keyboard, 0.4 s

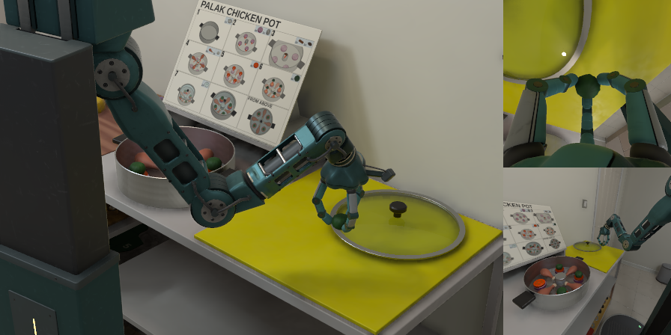R 200 883 1480, 1 100 0, -69 0 -72, 35, tips 0 -25 152, 23 13 152, -22 13 152. Base. Camera 978, 0 46 89, 100 -1 0

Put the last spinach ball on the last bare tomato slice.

> a65 r10 w71 q19 x15
